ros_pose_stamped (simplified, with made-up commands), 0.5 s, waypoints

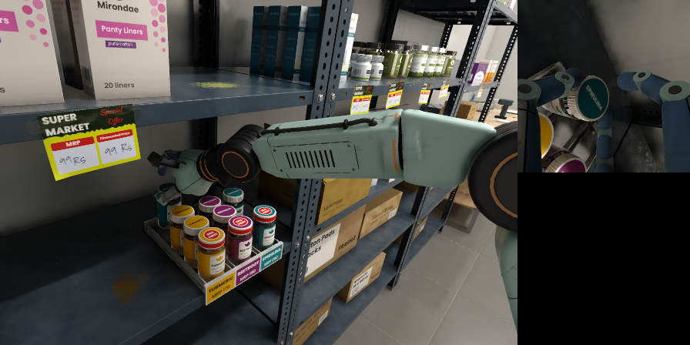R 680 213 999, 82 25 -52, 50 -76 43, 46, tips 0 -33 147, 21 13 145, -30 19 147. Base. Camera 104 416 1295, 72 -57 -40, -59 -80 8
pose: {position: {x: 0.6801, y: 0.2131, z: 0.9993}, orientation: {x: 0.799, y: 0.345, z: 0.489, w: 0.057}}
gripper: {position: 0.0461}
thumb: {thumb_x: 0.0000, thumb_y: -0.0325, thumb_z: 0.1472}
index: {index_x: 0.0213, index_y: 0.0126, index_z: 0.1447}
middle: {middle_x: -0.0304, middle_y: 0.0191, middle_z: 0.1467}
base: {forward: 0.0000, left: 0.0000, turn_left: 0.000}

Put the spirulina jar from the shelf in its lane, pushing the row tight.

pose: {position: {x: 0.6927, y: 0.0793, z: 0.9972}, orientation: {x: 0.825, y: 0.312, z: 0.465, w: 0.075}}
gripper: {position: 0.0310}
thumb: {thumb_x: 0.0000, thumb_y: -0.0255, thumb_z: 0.1456}
index: {index_x: 0.0212, index_y: 0.0126, index_z: 0.1447}
middle: {middle_x: -0.0238, middle_y: 0.0106, middle_z: 0.1445}
base: {forward: 0.0001, left: 0.0000, turn_left: 0.000}
